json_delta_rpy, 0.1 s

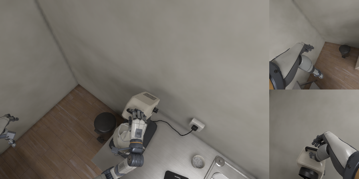R 360 -540 1414, 86 -1 -50, 44 -47 76, 30, tips 15 24 124, 21 69 125, 4 69 125, -12 69 122, -28 70 109. L 384 -13 1500, 0 0 -100, -100 0 0, 96, tips 15 12 123, 21 -106 124, 4 -106 125, -13 -107 122, -28 -104 102. Camera 29 -462 2289, 47 -13 -87, -26 -97 1

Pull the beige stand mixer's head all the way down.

{"right": {"position": {"x": 3.6, "y": -0.3, "z": -1.8}, "rotation": {"roll": -0.2, "pitch": -0.1, "yaw": 0.0}, "grip": 0.24, "thumb": {"thumb_x": 0.0, "thumb_y": 0.9, "thumb_z": 0.0}, "index": {"index_x": 0.0, "index_y": -1.7, "index_z": 0.0}, "middle": {"middle_x": 0.0, "middle_y": -1.0, "middle_z": 0.0}, "ring": {"ring_x": 0.0, "ring_y": -1.2, "ring_z": 0.0}, "little": {"little_x": 0.0, "little_y": -1.3, "little_z": 0.0}}}
